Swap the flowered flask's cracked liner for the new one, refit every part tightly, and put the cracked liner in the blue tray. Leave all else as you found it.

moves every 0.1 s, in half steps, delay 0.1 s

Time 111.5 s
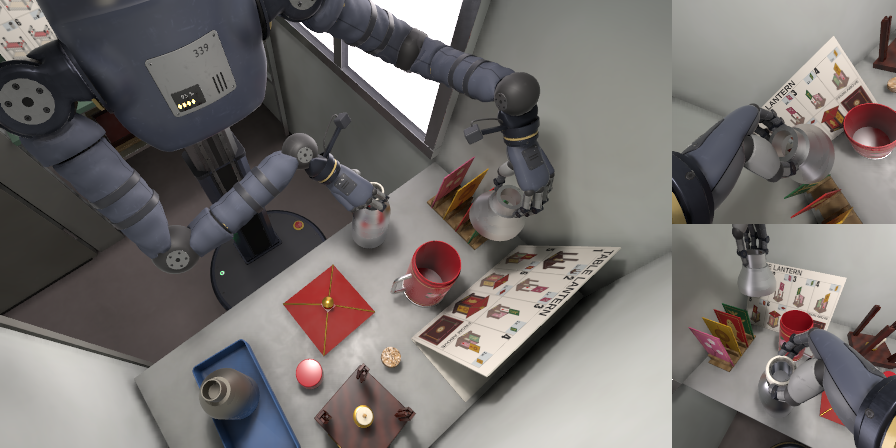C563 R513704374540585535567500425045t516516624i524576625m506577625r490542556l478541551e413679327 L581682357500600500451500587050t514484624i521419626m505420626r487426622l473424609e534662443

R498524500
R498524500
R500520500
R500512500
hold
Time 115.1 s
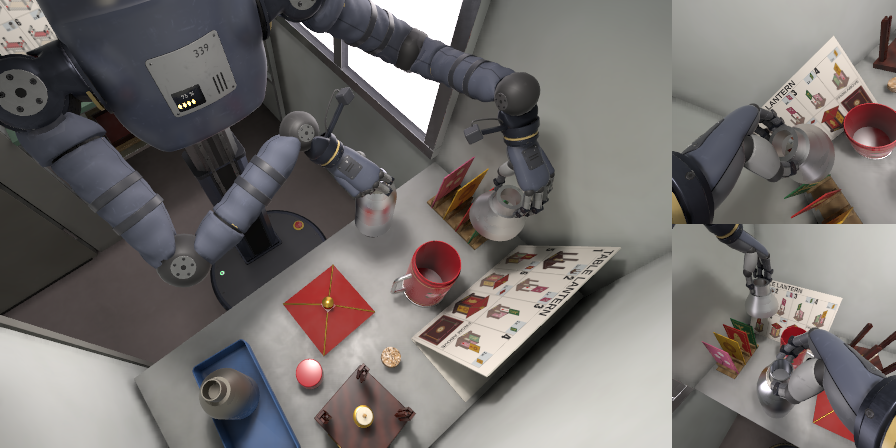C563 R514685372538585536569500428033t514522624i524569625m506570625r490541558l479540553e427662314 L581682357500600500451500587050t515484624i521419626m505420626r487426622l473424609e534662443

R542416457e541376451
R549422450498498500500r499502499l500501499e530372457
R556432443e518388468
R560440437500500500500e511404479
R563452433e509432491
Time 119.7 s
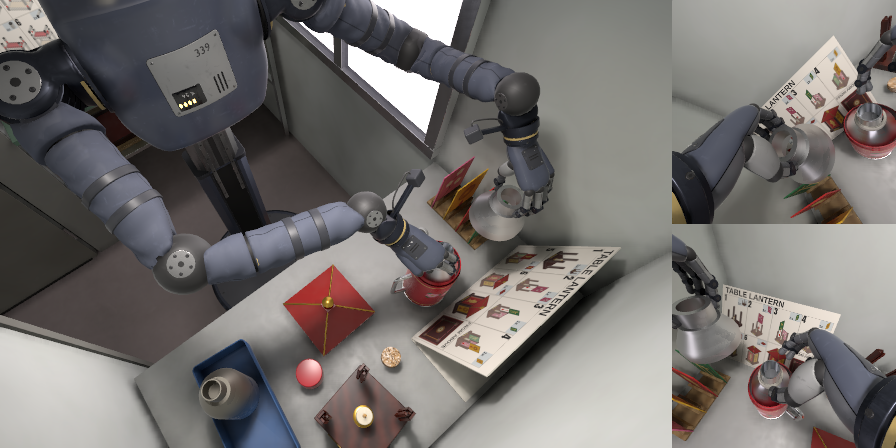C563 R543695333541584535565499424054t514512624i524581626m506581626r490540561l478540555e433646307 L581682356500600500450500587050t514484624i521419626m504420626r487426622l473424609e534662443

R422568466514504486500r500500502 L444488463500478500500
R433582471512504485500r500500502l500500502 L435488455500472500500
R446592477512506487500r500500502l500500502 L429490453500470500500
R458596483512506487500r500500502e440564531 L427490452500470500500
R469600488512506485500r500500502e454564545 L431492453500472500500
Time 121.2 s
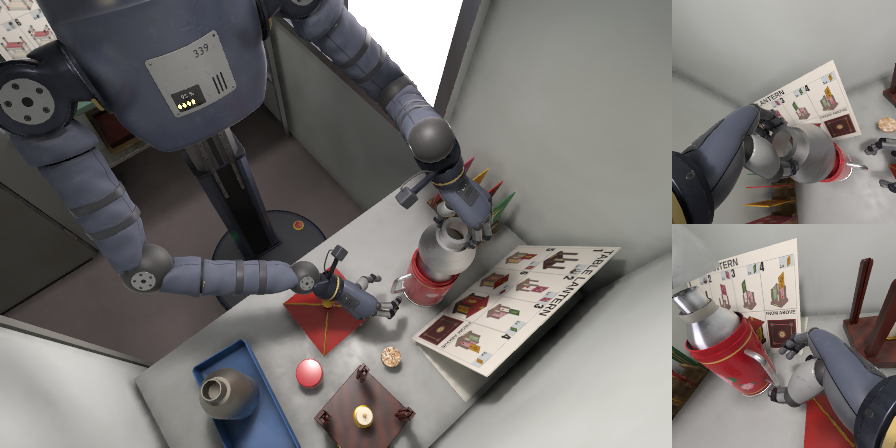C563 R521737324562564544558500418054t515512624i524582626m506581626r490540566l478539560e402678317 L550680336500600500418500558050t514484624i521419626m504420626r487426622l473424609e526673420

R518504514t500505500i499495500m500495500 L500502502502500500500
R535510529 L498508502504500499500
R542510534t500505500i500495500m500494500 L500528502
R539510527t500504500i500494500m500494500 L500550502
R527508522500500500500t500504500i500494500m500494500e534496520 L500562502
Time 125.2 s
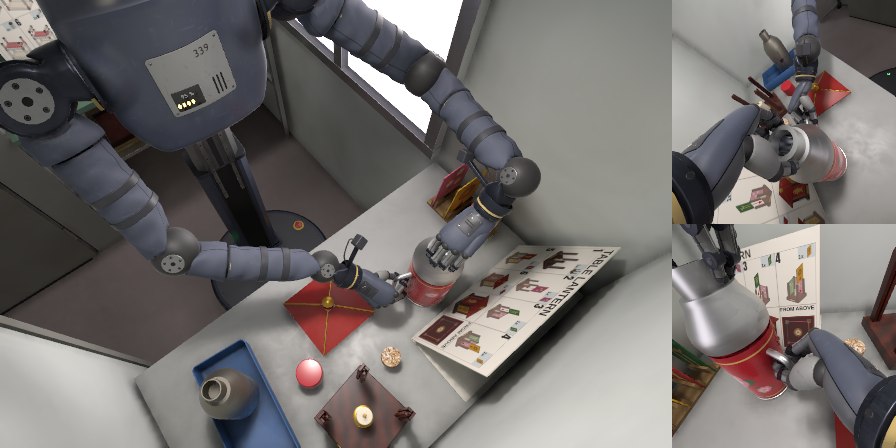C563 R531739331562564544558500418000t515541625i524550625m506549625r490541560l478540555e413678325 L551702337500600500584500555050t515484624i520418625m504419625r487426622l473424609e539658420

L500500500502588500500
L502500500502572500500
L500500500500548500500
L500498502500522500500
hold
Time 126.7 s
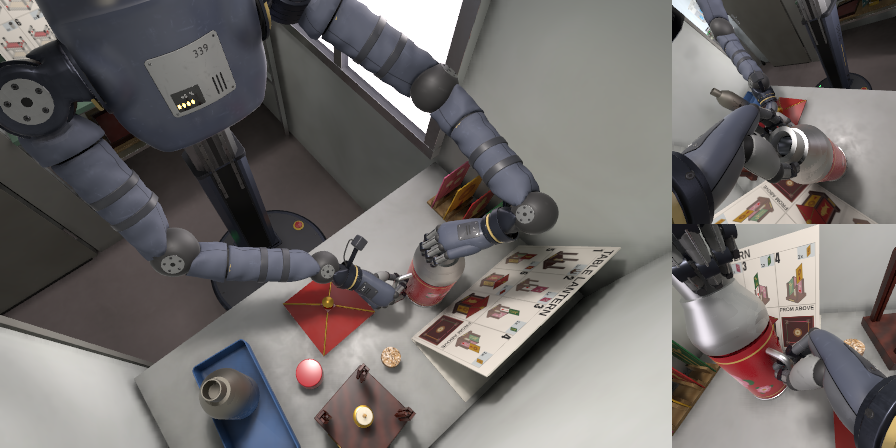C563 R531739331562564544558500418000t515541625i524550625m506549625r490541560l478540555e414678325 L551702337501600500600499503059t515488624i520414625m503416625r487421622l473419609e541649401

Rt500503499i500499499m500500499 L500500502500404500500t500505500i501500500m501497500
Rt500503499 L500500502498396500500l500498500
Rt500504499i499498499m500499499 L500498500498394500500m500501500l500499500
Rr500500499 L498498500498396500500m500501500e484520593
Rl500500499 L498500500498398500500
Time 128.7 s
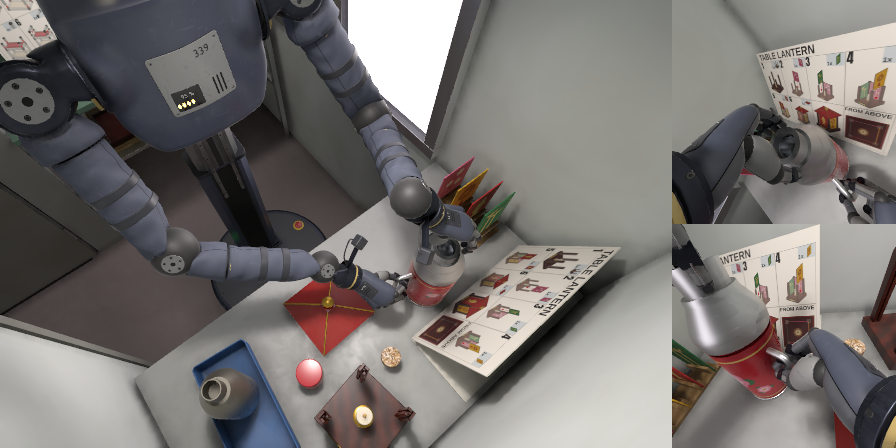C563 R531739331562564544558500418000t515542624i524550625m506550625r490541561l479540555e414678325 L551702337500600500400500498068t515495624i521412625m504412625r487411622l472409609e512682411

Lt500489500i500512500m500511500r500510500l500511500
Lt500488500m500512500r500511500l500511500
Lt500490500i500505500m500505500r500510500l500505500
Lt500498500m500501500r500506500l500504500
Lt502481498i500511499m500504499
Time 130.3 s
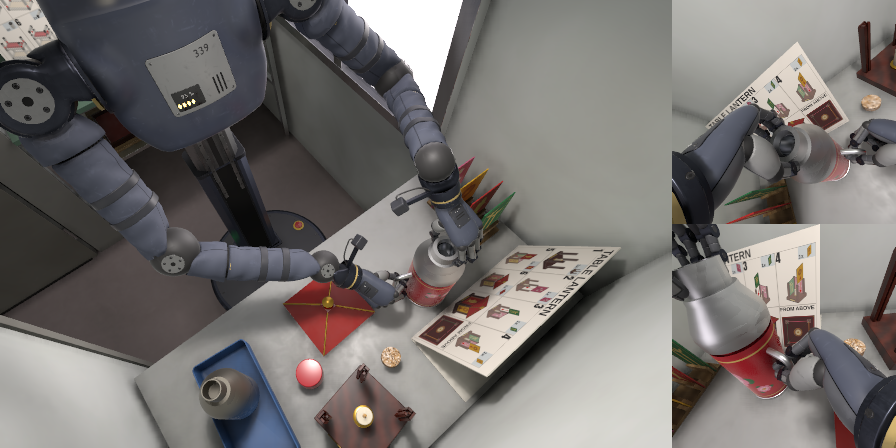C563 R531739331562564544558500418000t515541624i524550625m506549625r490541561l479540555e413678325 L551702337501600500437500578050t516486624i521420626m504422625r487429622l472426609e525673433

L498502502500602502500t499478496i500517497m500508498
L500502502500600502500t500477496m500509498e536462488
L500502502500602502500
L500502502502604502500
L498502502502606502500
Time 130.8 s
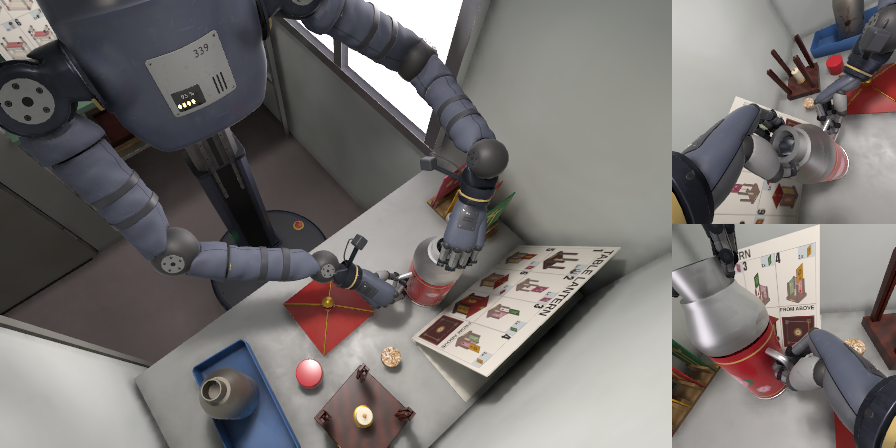C563 R531739331562564544558500418000t515541625i524549625m506548625r490541561l479540555e413678325 L551702337501600500537500593050t515486624i521420625m504422625r487429622l472427609e536661434

L498502502502606502500
L500502500500606500500
L500502500500606500500
L498502502502594500500
Rm500498499 L500502502502574500500
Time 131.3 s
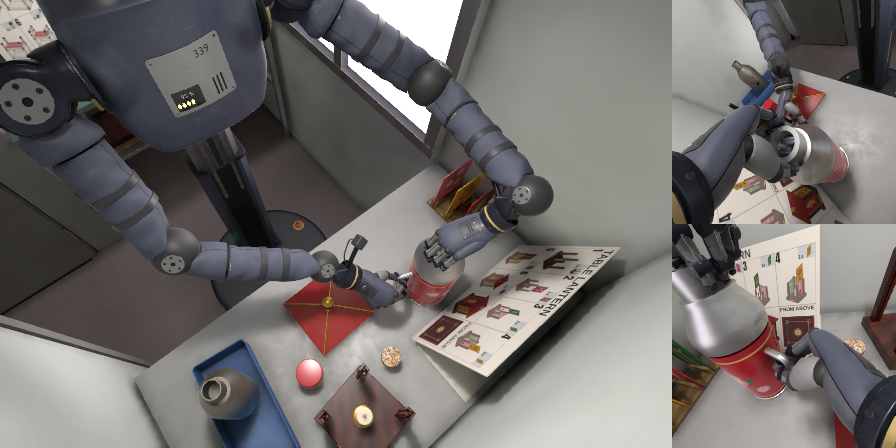C563 R531739331562564544558500418000t515541625i524549625m506548625r490541561l479540555e414678325 L551702337500600499598500521050t514486624i521420625m504422625r487429622l472427609e540654410

L500502502500546500500
hold
L499500504502504500500
hold
Rt500504498
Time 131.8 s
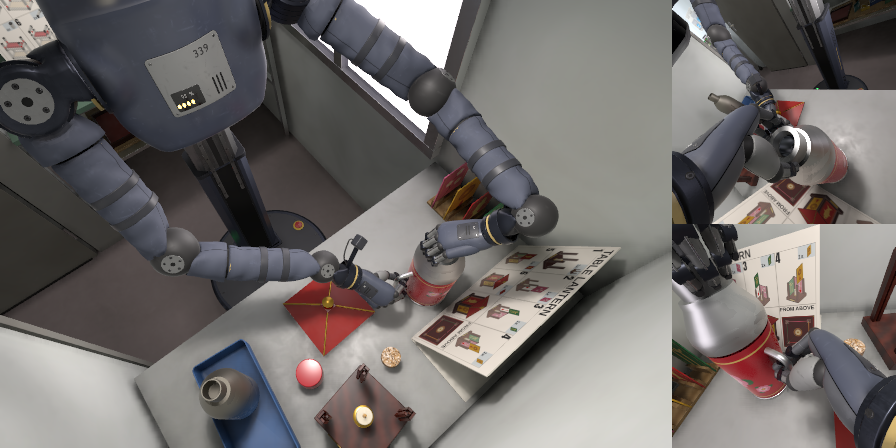C563 R531739331562564544558500418000t515541625i524549625m506548625r490541561l479540555e414678325 L551702337500600500600500492050t514486624i521420625m504422625r487429622l472427609e540651399

Rm499499499
hold
Lt502479497i499515498m501507499
L500502500498502500500t501490499i500507499m500504499
Lt500501500i501500500m499500500
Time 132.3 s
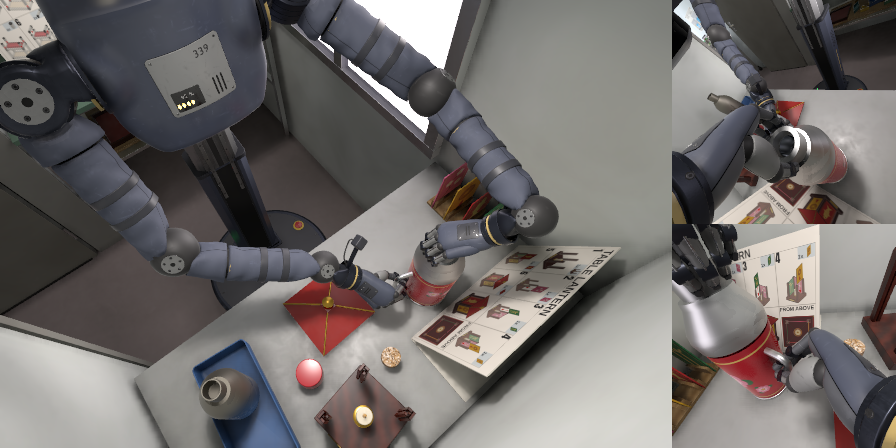C563 R531739331562564544558500418000t515540624i524549625m506548625r490541561l479540555e413678325 L551702337500600500600500492050t514486624i521420625m504422625r487429622l472427609e540650399

Rm500498500 L500502500500504500500t500501500i500498500m500498500r500498500l500498500
Lt500502500i500497500m500497500r500496500l500496500
Rt501504499i500499500m500500499 L500500500500486500500t500503500i500496500m501496500r500495500l500495500
L500498502500460500500t501508500i500492500m500492500r500487500l500488500
L500498502500432498500t501506500i500495500r500486500l501489500
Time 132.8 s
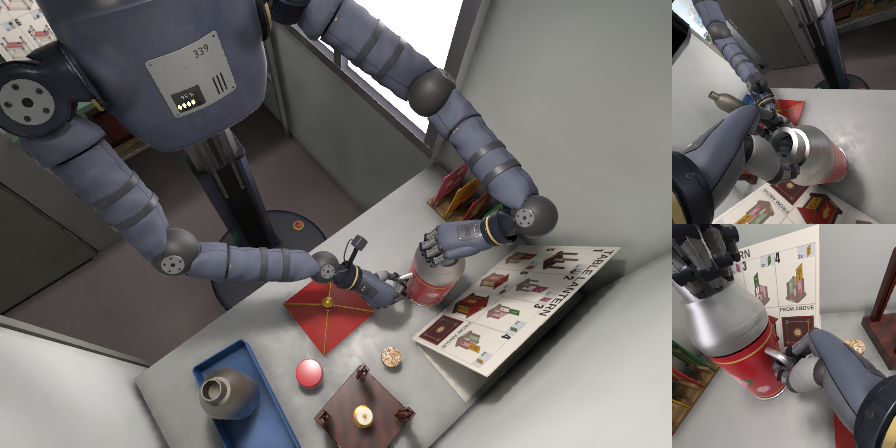C563 R531740331562564544558500418000t515541624i524549625m506549625r490541561l479540555e414678325 L551703337500600500600500498058t513491624i521416625m504418625r487424622l472422609e540651400

Ri499499499 L500500502500408498500t501503500m500495500l501493500
L500500502498396500500l500496499
L500498500498394500500
Ri500498500m500497500 L500498500498394500500
L498500500498394500500l500499500
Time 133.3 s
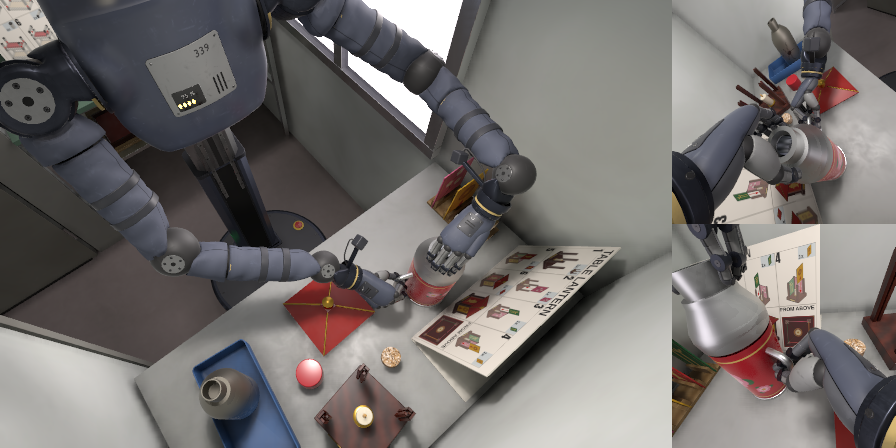C563 R531739331562564544558500419000t515541624i523548625m506549625r490541561l479540555e414678325 L551703337500600501564499577068t514495624i521412625m504412625r487411622l473410608e539659422

Ri500500499m501499500 L496500498498396500500e475522567
L498498498498398500500e462536542
Ri499499500m500500499 L500498498498398498500l500501501
L498500498500396498500e450552496
Rt500503499 L498500498500394498500l500501500
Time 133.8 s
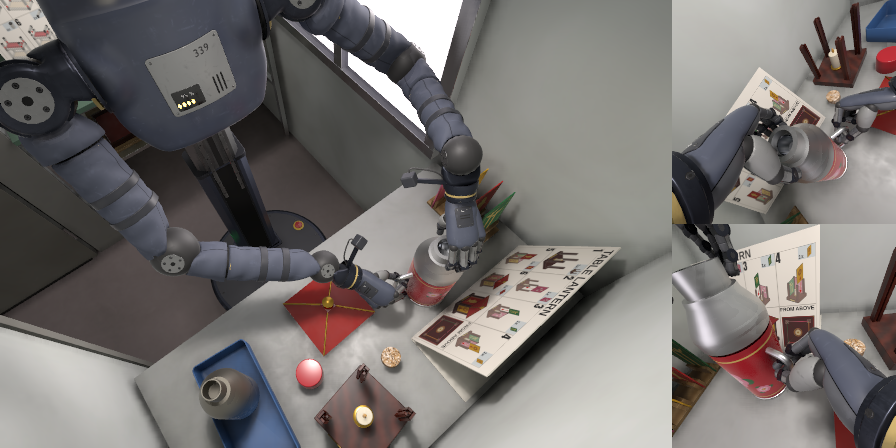C563 R531739331562564544558500419000t516541624i524551626m506549625r490541561l479540555e414678325 L551703337500600501473499596068t515495624i521412625m504412625r487411622l472409609e531666437

L500500498500392498500l500499500
L500498498500394498500
L498498498500394498500
L498498498502402498500
L498500498502420498500
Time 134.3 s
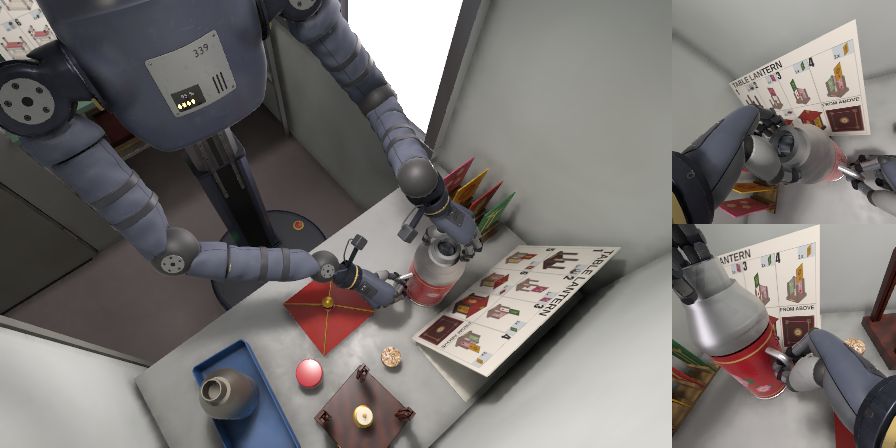C563 R531739331562564544558500418000t515541624i524550626m506549625r490541561l479540555e414678325 L551703337499600499405499530068t515495624i521412625m504412625r487411622l473410609e516681423

L498500498502446498500
Rt500504499 L498500500502476498500
hold
hold
hold
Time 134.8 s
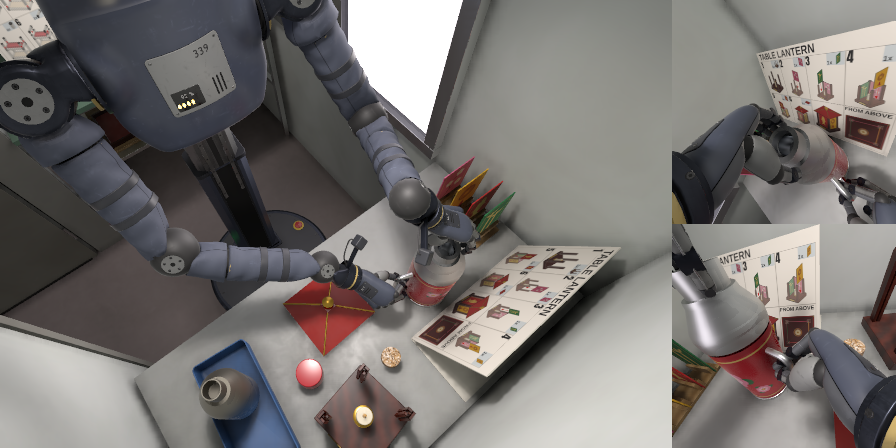C563 R531739331562564544558500418000t515541624i524550626m506550625r490541561l479540555e414678325 L551703337500600500400500498068t515495624i521412625m504412625r487411622l473410609e510683411

Lt500492500i500509500m500508500r500508500l500507500
Lt500488500i500512500m500512500r500511500l500511500
Lt500488500i500506500m500511500r500511500
Lt500501500i500499500m500505500r500505500
Lt501493499i499505499m500501499r500503500l500502500
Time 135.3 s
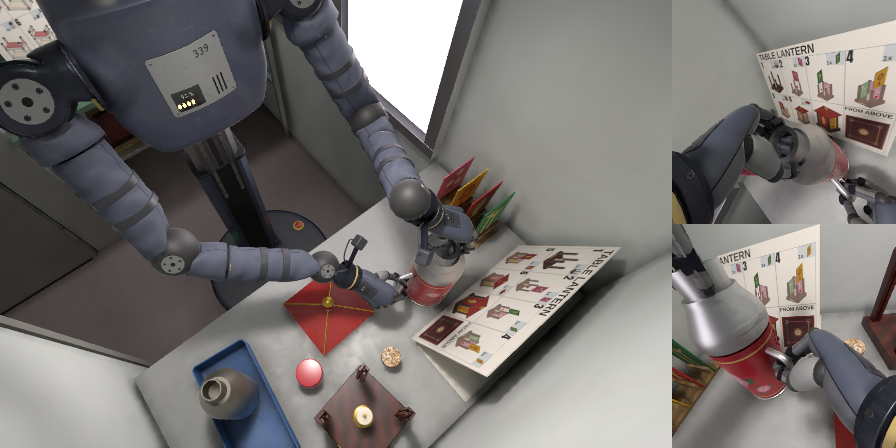C563 R531739331562564544558500418000t515541624i524550626m506550625r490541561l479540555e414678325 L551703337500600500400500498053t515488625i521419625m504421626r487423622l473421609e510683411

Lt502475496i499514498m501506498
Lt503460489i499522496m501510497
Lt504458487i499524495m501512497
L500498500500514500500i499526495m500514497r500503500l500503500
L502498500500538500500t504463489i499524495
Ri499497499m500497499 L502500500500566502500t503468492i499522497m501513498
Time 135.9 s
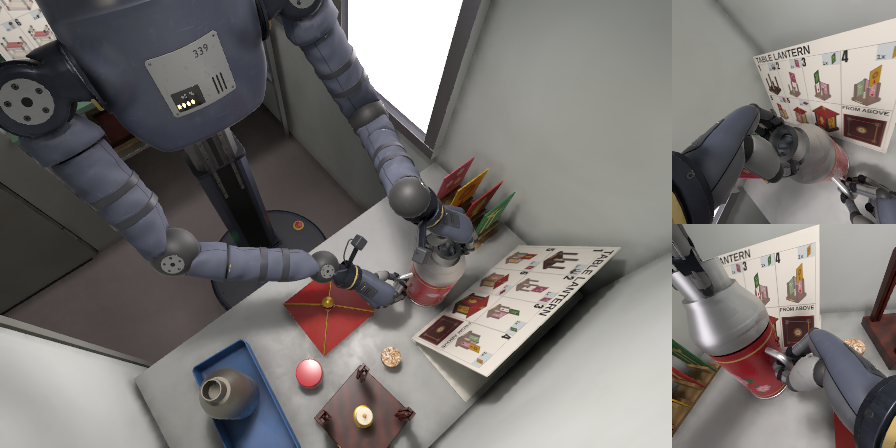C563 R531739331562564544558500419000t515541624i524550626m506550625r490541561l479540555e414678325 L551703337500600500400500506049t515484624i521419625m503420625r488426622l473424609e510683412

Rt500504499 L500500502500588502500t501473494i500519498m501511498e546478584
L498500502500602500500t499478495i500516498m501509498
L498500500500606500500t498482497i500514498m501508498
L498500500500606502500t497485498i500513499
L498500502499604504500t497485498m501507499
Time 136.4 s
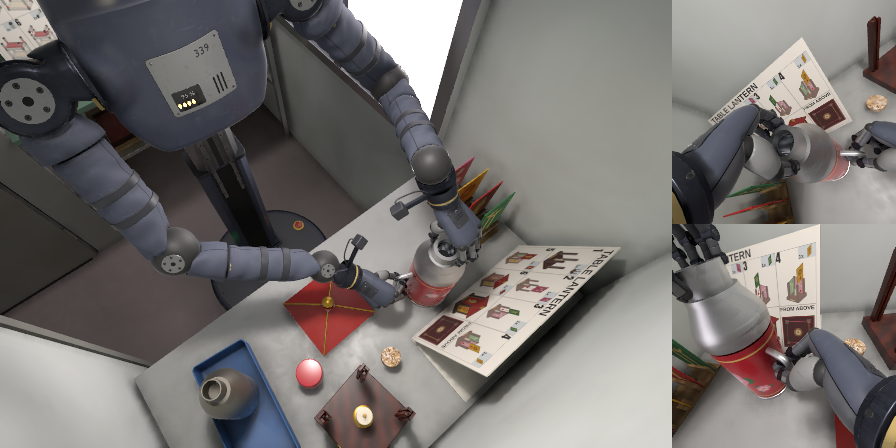C563 R531739331562564544558500418000t515541624i523549625m506549625r490541561l479540555e413678325 L551703337501600501440500580050t516486624i521419625m503421626r488427622l473425609e522676431

L498500502499604504500t498482497i500514498
L498500502500602502500t500478496i499515498m501508498
L500500502500602502500t501476496i499516498e532468470
Rt501504498i500497499 L500500502500604502500
L498500500500604502500
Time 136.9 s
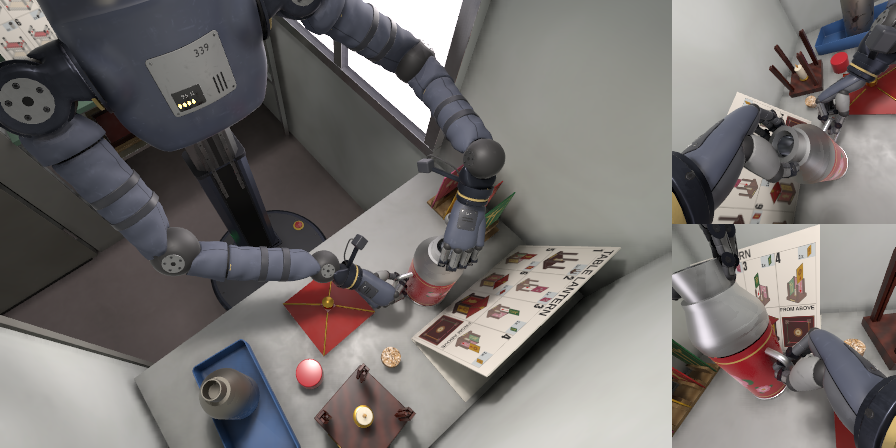C563 R531739331562564544558500418000t515541624i523549625m506549625r490541561l479540555e414678325 L551703337501600501522499597051t515486624i521420625m504421625r487427622l473425609e535662434

L498500500500606502500m500509498
L498500500502606500500t500476495
L498500500502606500500
L500498500500598500500
L500498502500580500500
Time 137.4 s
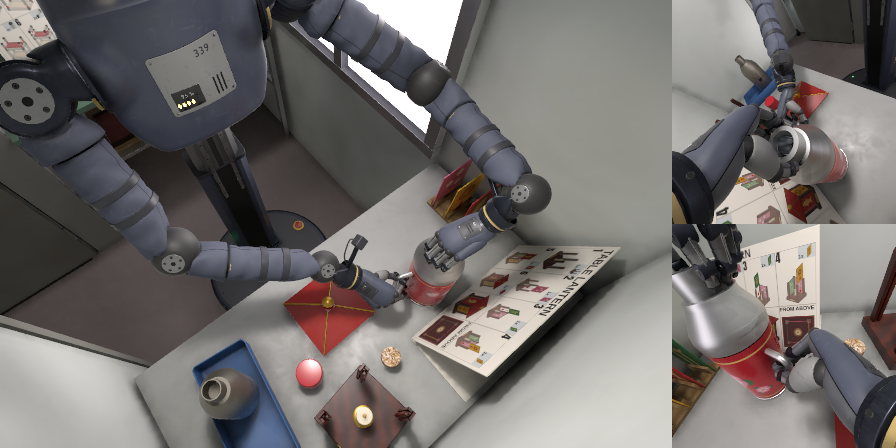C563 R531739331562564544558500418000t516540624i524549625m506548625r490541561l479540555e414678325 L551703337500600500597500526050t514486624i521420626m503421625r488427622l473425609e540655411

L500498502500556498500
L500498502500526498500
L500498502500506500500
hold
hold
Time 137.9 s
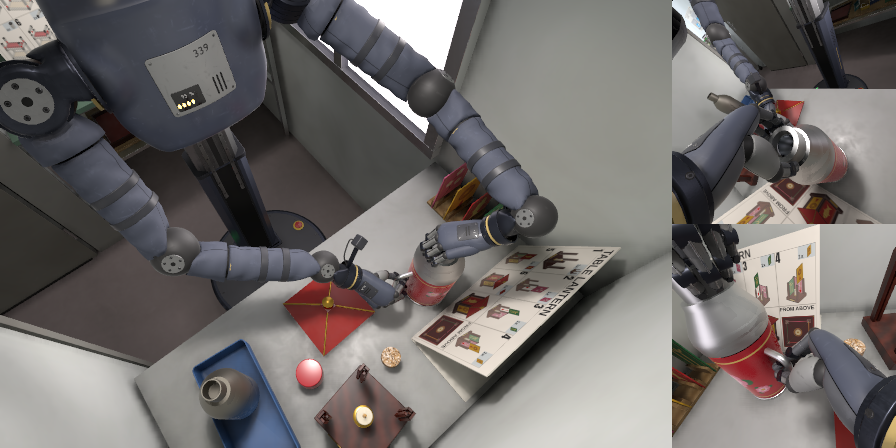C563 R531739331562564544558500418000t516540624i524549625m506548625r490541561l479540555e414678325 L551703337500600500600500493050t514486624i521420626m503421625r488427622l473425609e539651399

L498498500
L498498500500502500500t500487498i500509499m501505499
Rt500505499 L500498502500504500500t500499500i500501500m500501500
L500498502500504500500t500501500i500499500m500499500r500498500l500498500
L498498500500504498500t500502500i500497500m500497500r500497500l500497500
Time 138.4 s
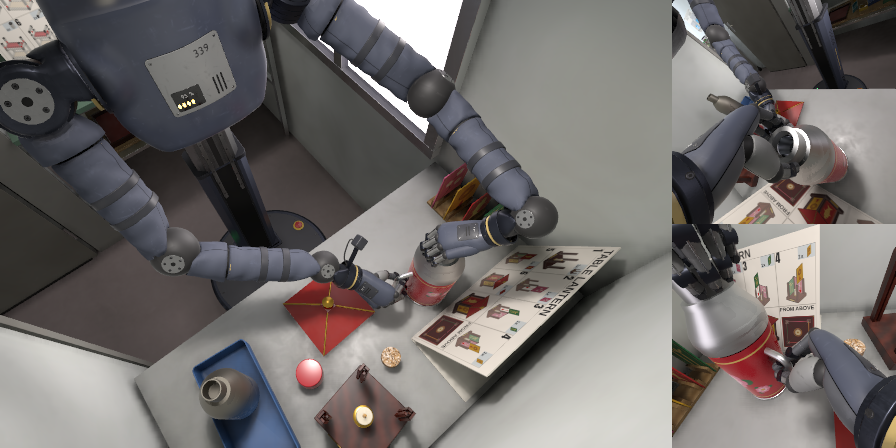C563 R531739331562564544558500418000t516540624i524549625m506548625r490541561l479540555e414678325 L551703337500600500600500491053t514488624i521419626m503420626r488427622l473425609e539651399

Ri499500500m500500499 L498498500500492498500t500502500i500496500m500496500r500495500l500495500
Rt500504499 L498498500500466500500t501507500i500493500m500493500r500490500l500490500
Ri499499499 L500500502500436500500t501508500i500495500m500494500r500487500l500488500
Ri499497499m500497500 L502502502500412500500t501505500m501496500
L500500502498400500500t501501500
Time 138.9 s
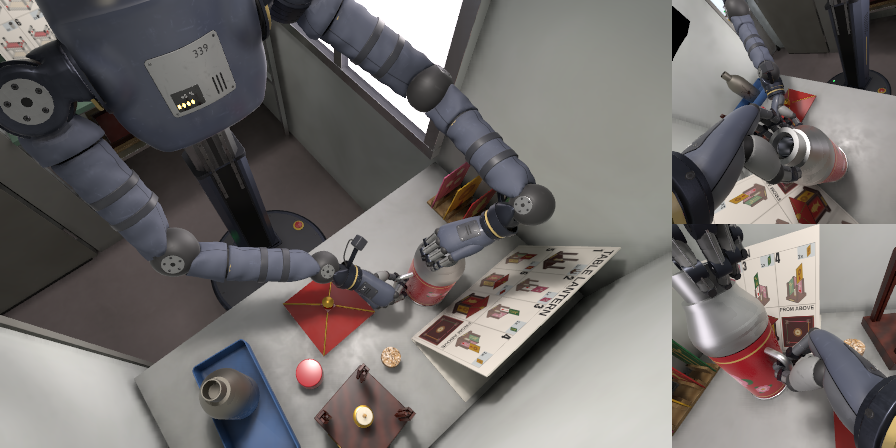C563 R531739331562564544558500419000t515541624i523549625m506549625r490541561l479540555e414678325 L551703337501600501597499524068t514496625i521412626m503413626r487414622l472411609e540654405

Rt501515495i498494498m499495497 L500498502498394500500t500499500l500499500
Rt502520492i498492496m499493495r500501499 L500498500498394500500
Rt503526488i497489494m499490493l500500499 L498500500500394500500t500499500
Rt506537478i494480490m498481489r500501497l500501498 L498500500498394500500
Rt506537477i493480490m499481488 L498500498498398500500e465534550
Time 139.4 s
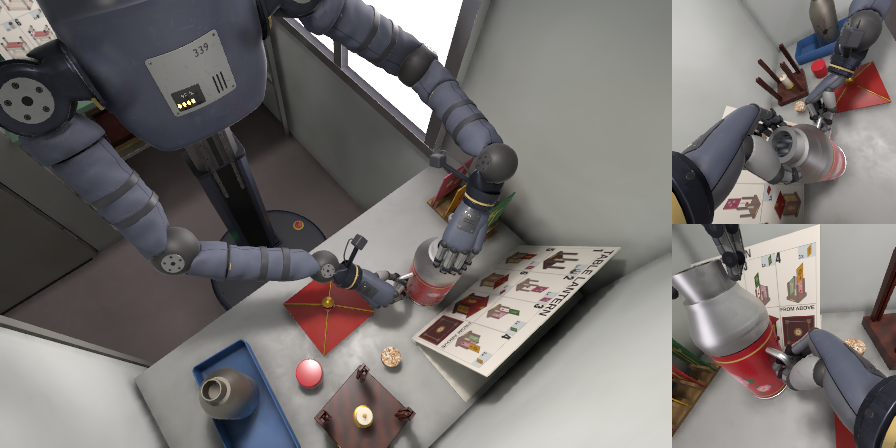C563 R531739331562564544558500419000t515546623i524549625m504547624r490542560l478540555e414678325 L551703337500600501533499594068t515495624i521412626m504412626r487411622l472410609e537661430

Rt505532480i493480490m499485491r499501497l500501498 L498500498498400500500e453548522
Rt503524486i494483492m499491494l500501498 L498500498500396498500
Rt503519490i495485493m500498499r500501498l500501498 L498498498500394498500
Rt503521488i494484492m500498499 L498498498500394498500
Rt504523487i494483492m500497499 L498500500500394498500
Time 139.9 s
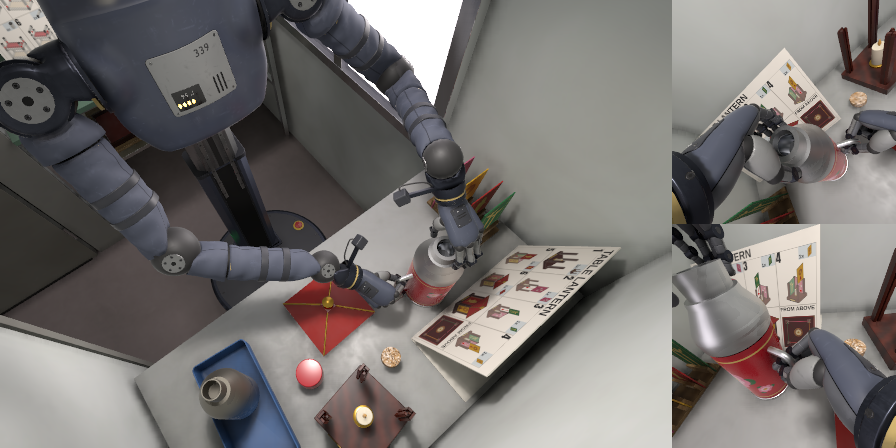C563 R532739331562564544558500419000t515549622i524550626m505539619r490543556l478542551e414678325 L551703337499600500441500580068t515495624i521412626m504412626r487411622l472410609e525673435

Rt505526484i493481491m500496498 L498500498502394498500
Rt505529481i492482490m499494496 L498500498502400498500
Rt505530480i492480489m499493495 L498500498502416498500
Rm499491494 L496500498502440498500
Rt505529481 L496500499502470498500
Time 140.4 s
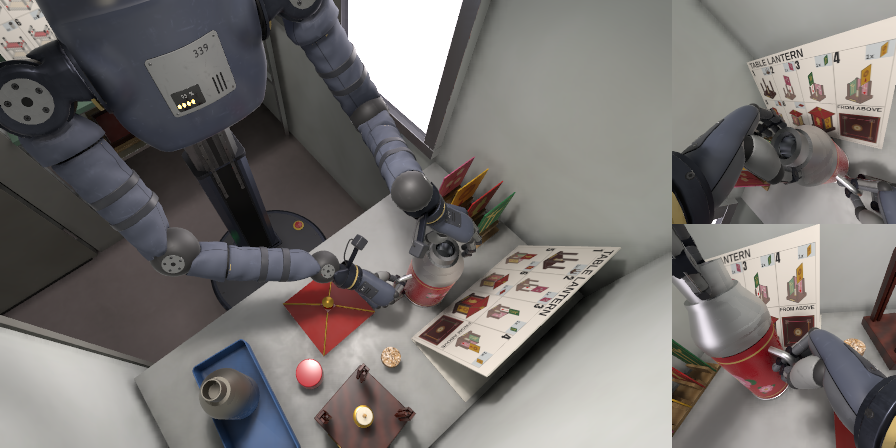C563 R531739331562564544558500418000t515551620i524547625m505538619r490543556l478542551e414678325 L551703337500600499400500505068t515495624i521412626m504412626r487411622l472410609e511683415

hold
L500500502502500500500
hold
Lt500494500i500506500m500507500r500506500l500505500
Lt500488500i500511500m500512500r500511500l500511500
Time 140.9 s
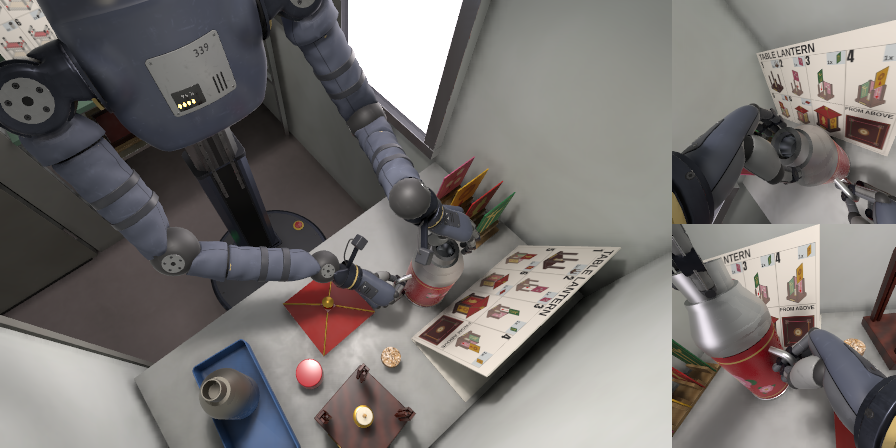C563 R531739331562564544558500418000t515551620i524547625m505538619r490543556l478542551e414678325 L551703337500600500400500498068t515495624i521412626m504412626r487411622l473411609e509683411

Lt500489500i500511500r500511500
L500498500t501494500i500500499m500499500r500503500l500501498
Lt502479497i500506499m500500499
Lt503463491i499515498m500505498
L502500500500510500500t503459489i499520497m500508498
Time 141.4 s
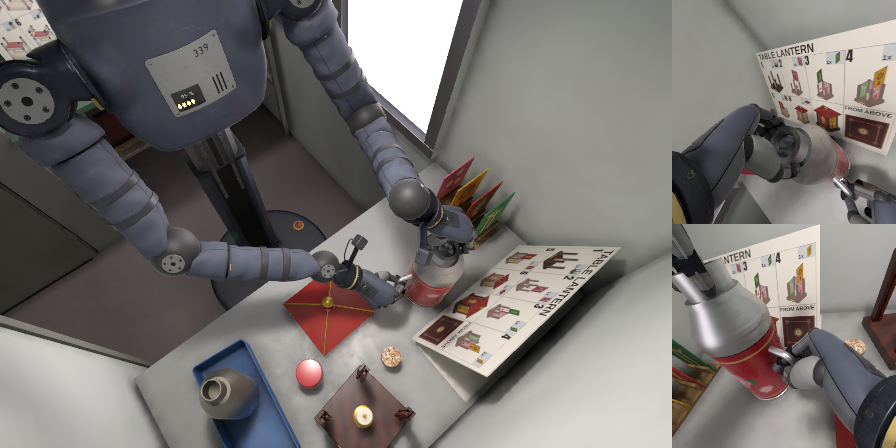C563 R532739331562564544558500419000t515551620i524547625m505538619r490543556l478542551e414678325 L551703337500600500400500498051t515486624i521419625m504421625r487421622l473418609e509683411

Rt506528482 L502500500500534500500t504460488i499525495m500511498l500501500
L504500501500560500500t504463489i499527495m501513497r500507500l500507500
L504500502500584500500t503466491i500523496
L502502502500600500500t501470492i500519497m501510498
L500502500500606502500t500474495i500517498m501508499
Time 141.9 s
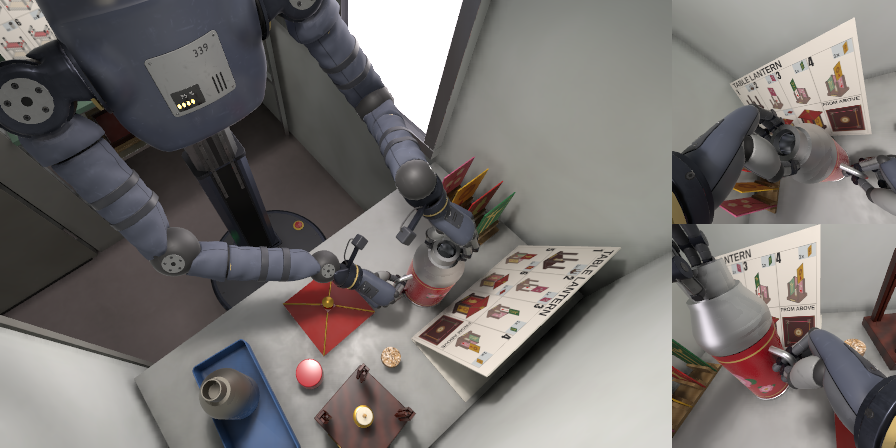C563 R531739331562564544558500419000t515551620i524547625m505538619r490543556l478542551e414678325 L551703337500600501412500547049t516485625i521419625m504422625r487426622l473424609e514682421

L500500500500606502500t499479496i499514498m500506499
Rt505528482 L500500500498606502500t498482497i499513499
L500500500500606502500t498484497i499512499m500506499
L500500502500606502500i500514498m501506499
L500500502500606502500t499481497i500516498
